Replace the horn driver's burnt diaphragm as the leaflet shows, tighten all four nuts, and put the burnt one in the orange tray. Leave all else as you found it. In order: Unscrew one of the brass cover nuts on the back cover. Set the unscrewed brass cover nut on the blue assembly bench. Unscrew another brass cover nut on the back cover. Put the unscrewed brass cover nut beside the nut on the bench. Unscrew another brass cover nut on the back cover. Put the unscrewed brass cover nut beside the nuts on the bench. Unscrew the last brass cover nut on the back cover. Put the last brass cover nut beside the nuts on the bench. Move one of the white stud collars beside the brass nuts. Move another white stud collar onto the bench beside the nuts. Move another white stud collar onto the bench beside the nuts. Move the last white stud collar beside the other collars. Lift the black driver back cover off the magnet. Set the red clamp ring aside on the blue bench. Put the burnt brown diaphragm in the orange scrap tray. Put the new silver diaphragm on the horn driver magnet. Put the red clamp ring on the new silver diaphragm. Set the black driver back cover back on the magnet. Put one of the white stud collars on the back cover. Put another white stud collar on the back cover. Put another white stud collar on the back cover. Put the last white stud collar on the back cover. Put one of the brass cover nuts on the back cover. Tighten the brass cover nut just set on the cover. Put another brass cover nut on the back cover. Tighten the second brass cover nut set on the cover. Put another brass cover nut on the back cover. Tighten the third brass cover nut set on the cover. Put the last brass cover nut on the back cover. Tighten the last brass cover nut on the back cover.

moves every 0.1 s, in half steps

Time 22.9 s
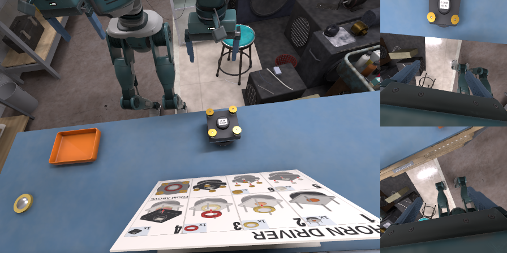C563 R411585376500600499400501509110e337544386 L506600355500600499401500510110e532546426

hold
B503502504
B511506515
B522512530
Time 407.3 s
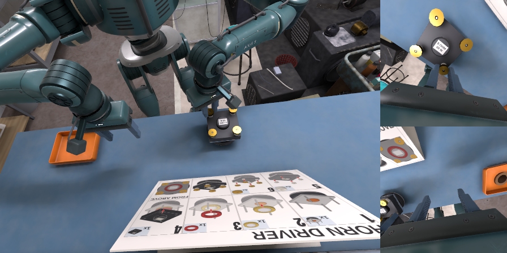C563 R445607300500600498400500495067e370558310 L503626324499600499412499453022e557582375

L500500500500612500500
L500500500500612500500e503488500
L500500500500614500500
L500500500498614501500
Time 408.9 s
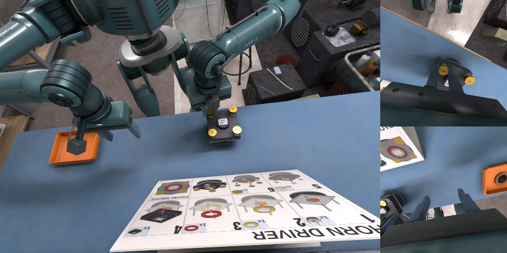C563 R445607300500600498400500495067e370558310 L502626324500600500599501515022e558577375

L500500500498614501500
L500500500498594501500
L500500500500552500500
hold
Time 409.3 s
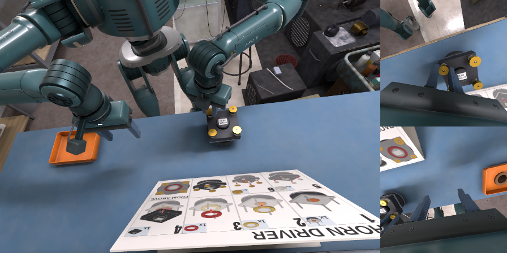C563 R445607300500600498400500495067e370559310 L502626324499600499588500452022e558576375

hold
L500500500500500500510
L500500500500500500509
hold
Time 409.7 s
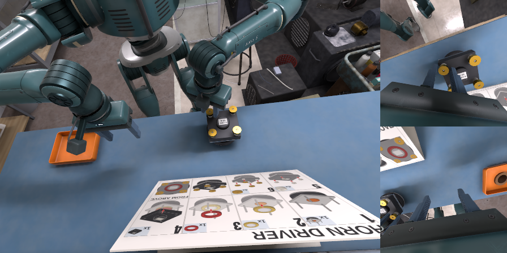C563 R445607300500600498400500495067e370559310 L502626324499600499587500451032e558576375

hold
L500500500500496500500
L500500500500460500500
L500500500500412500500
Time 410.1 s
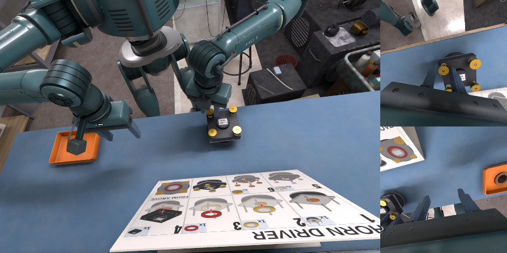C563 R445607300500600498400500495067e370559310 L502626324499600499595500470031e558576375

L500500500500388500500
L500502500500382500500
L500500500500380500500e500500500
L500500500500382500500
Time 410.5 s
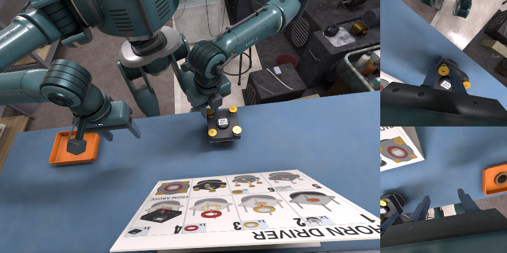C563 R445607300500600498400500495067e370559310 L502626324499600499583501555031e558577375

L500500500500382500500
L500500500500382500500
L500500500500382500500e499500498
L500500500501380502500
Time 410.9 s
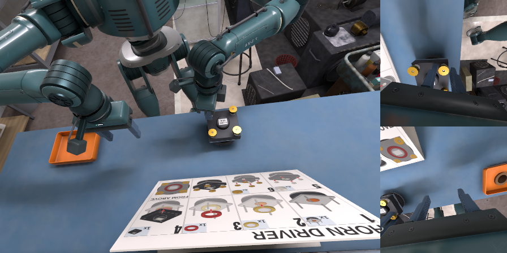C563 R444608300500600498400500495067e370559310 L502626324500600499510501599031e558578375

L500500500501380502500
L500500500500382500500
L500500500500382500500e500500500
L500500500501380502500
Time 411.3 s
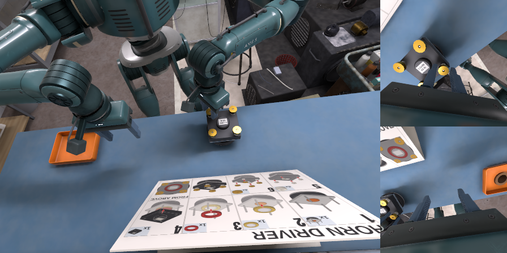C563 R445607300500600498400500495067e370559310 L502626324499600499437501578031e558579375

L500500500501382502500
L500500500500380500500
L500500500502382499500
L500500500501382502500e500502500
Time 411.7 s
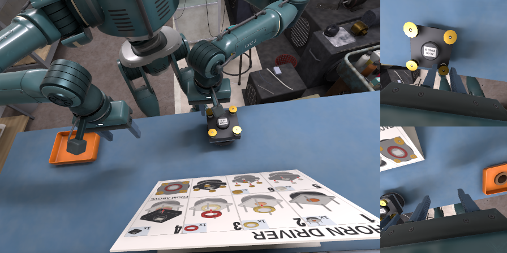C563 R444607300500600498400500495067e370559310 L502626324499600499401499489031e557581375

L500500500500382500500
L500500500500382500500
L498500501500380500500
L500500500500380500500
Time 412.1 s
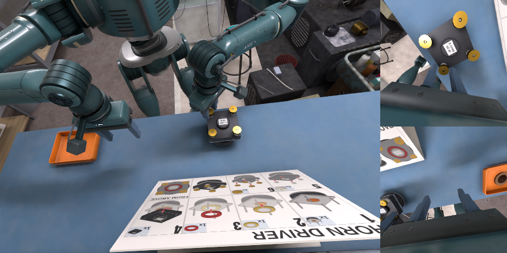C563 R444607300500600498400500495067e370559310 L502626325500600499437499423031e557582375

L500500500500382500500
L500502500501384502500e497508500
L500500500500406500500
L500500500500434500484
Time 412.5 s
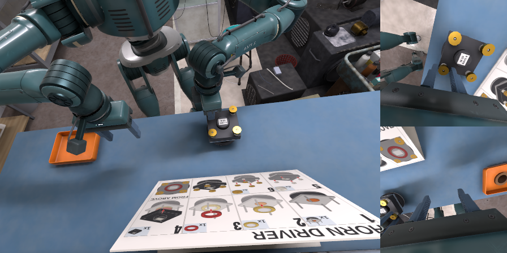C563 R445607300500600498400500495067e370559310 L503626324500600499518499402030e557584375

L498500501500466500500
L500500500500488500500
hold
L500500500500504500500
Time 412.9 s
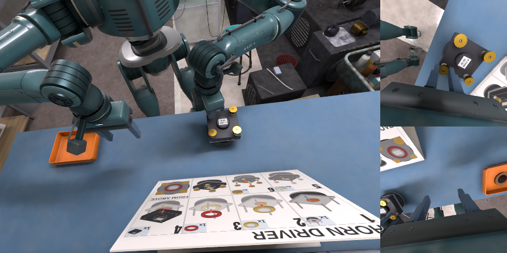C563 R445607300500600498400500495067e370559310 L503626324499600499528499404022e557585375

L500500500500538500492
L500500500500582500500
L500500500500606500500e502488499
L500500500500612500500
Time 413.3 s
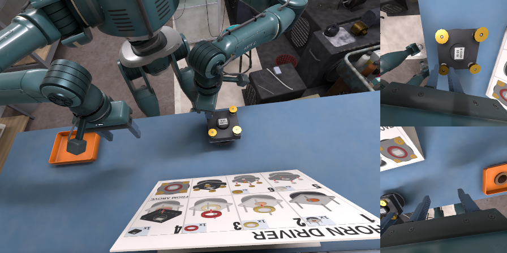C563 R445607300500600498400500495067e370559310 L502626324499600499468499405022e557584375

L500500500500614500500
L500500500500612500500
L500500500500612500500e503488500
L500500500500612500500
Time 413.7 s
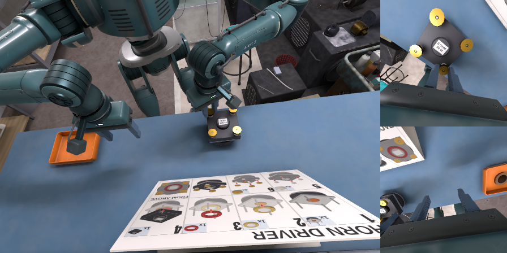C563 R445607300500600498400500495067e370559310 L502626325500600500408499461022e557582375

L500500500500614500500
L500500500498614501500
L500500500498612501500
L500500500500614500500e504488502
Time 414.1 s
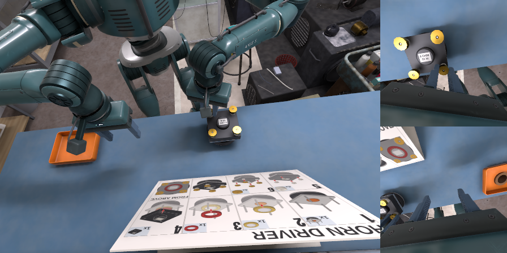C563 R445607300500600498400500495067e370559310 L503626325499600499410500544022e558581375

L500500500500614500500
L500500500500612500500
L500500500500614500500
L500500500500614500500
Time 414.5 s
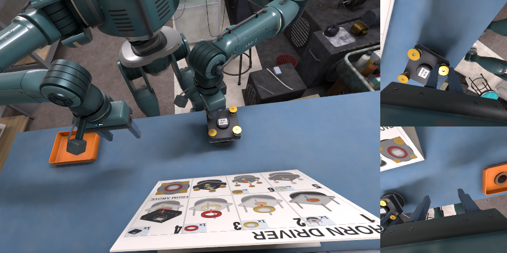C563 R444607300500600498400500495067e370559310 L502626324499600500464500593022e558579375

L500500500500612500500
L500500500500612500500e504488502
L500500500498612501500
L500500500498614501500
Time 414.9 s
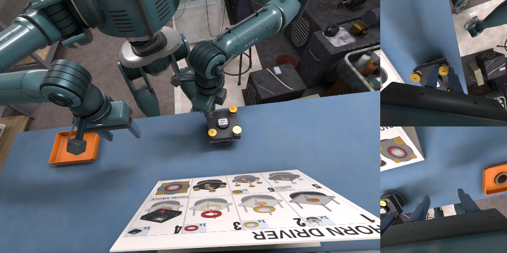C563 R444607300500600498400500495067e370559310 L502626324499600500554501584022e558578375

L500500500498612501500
L500500500498612501500
L500500500498614501500e500492500
L500500500498614501500
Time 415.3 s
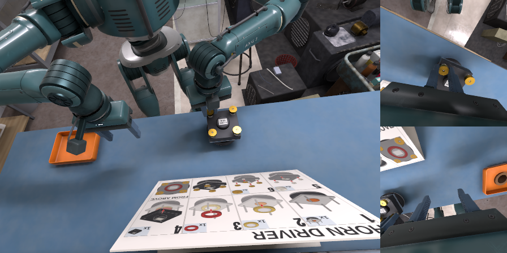C563 R445607300500600498400500495067e370559310 L502626324499600500599501515022e558577375

L500500500498612501500
L500500500498610501500
L500500500500576500500
L500500500500530500500
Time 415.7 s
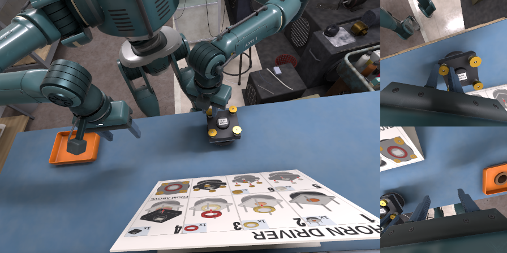C563 R445607300500600498400500495067e370559310 L502626324499600500588500452022e558577375

hold
L500500500500500500500
L500500500500500500510
L500500500500500500509
hold
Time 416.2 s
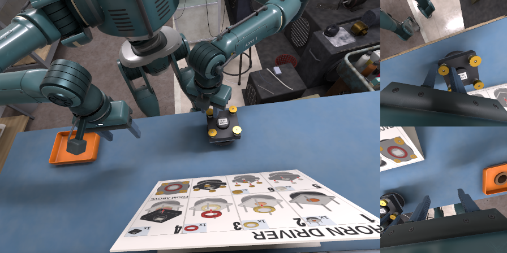C563 R445607300500600498400500495067e370559310 L502626324499600500588500452031e558577375

hold
L500500500500498500500
L500500500500462500500
L500500500500418500500e500500500
L500500500500394500500
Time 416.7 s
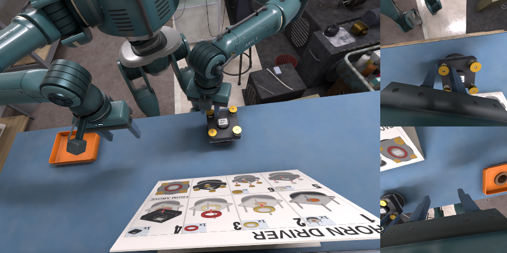C563 R445607300500600498400500495067e370559310 L502626324499600500598501480031e558577375

L500500500500388500500
L500500500500388500500e500500500
L500500500500388500500
L500500500500388500500
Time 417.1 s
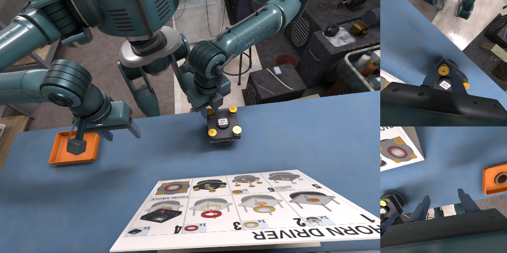C563 R444607300500600498400500495067e370559310 L502626324499600499581501559031e558577375

L500500500500388500500
L500498500500388500500
L500500500501388502500e500500500
L500502500501388502500
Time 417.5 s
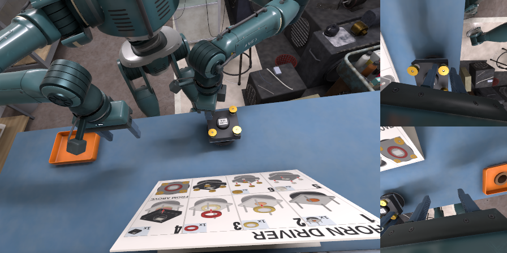C563 R445607300500600498400500495067e370559310 L502626324499600499510501600031e558579375

L500500500502388499500
L498500501502390499500
L500500500500388500500
L500500500500386500500e501502502
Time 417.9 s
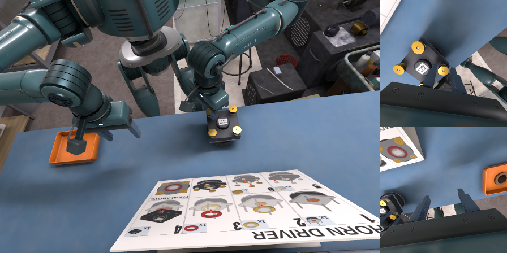C563 R444607300500600498400500495067e370559310 L502626324500600499433500574031e558580375

L500500500500386500500
L500500500500388500500
L500500500501388502500
L500500500501386502500e501502502
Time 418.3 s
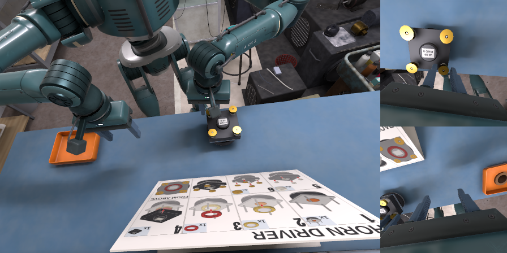C563 R444607300500600498400500495067e370559310 L502626325500600499400500510031e557581375

L500500500500388500500
L500500500500388500500
L500500500500390500500
L500500500500408500500
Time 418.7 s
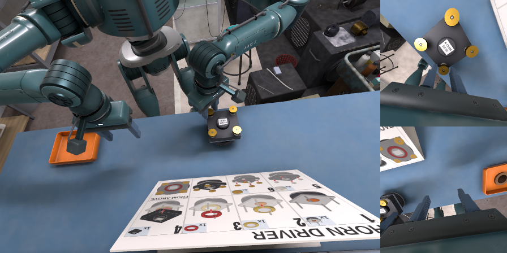C563 R445607300500600498400500495067e370559310 L502626325499600499434499425031e557582375

L500500500500438500481
L500500500500466500500
hold
L500500500500498500500
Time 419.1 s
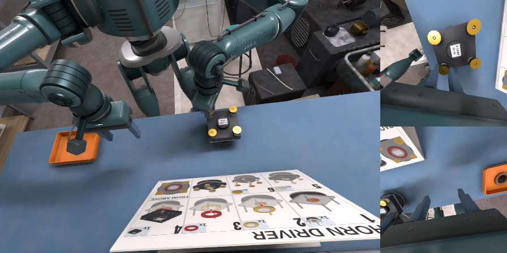C563 R444607300500600498400500495067e370559310 L502626325499600499459499409022e557583375

L500500500500504500500
L500500500500540500500
L500500500500586500500e503488500
L500500500500610500500
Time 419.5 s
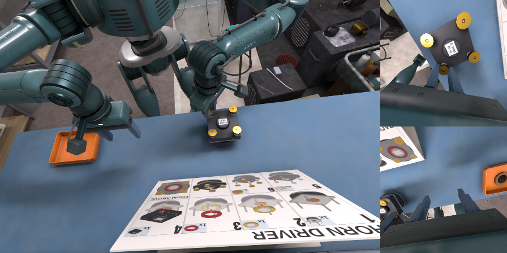C563 R445607300500600498400500495067e370559310 L502626325499600499433499426022e557582375

L500500500500614500500
L500500500500618500500
L500500500500618500500
L500500500500618500500e503488500
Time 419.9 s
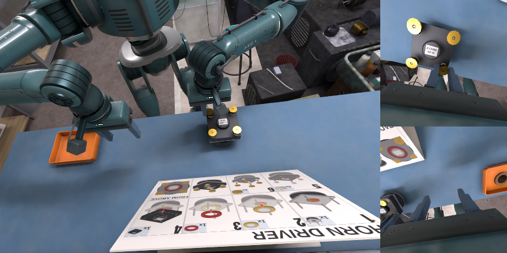C563 R445607300500600498400500495067e370559310 L503626325499600500400499503022e557581375

L500500500498616501500
L500500500498616501500
L500500500500618500500
L500500500500616500500
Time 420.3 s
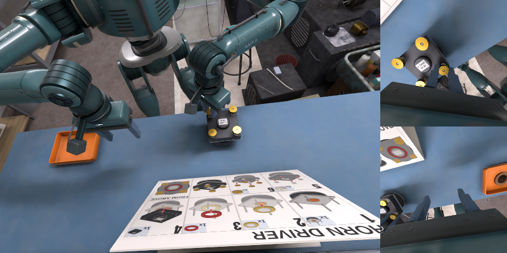C563 R445607300500600498400500495067e370559310 L503626325499600500438500579022e558580375

L500500500500616500500e500492500
L500500500500616500500
L500500500498614501500
L500500500498596501500
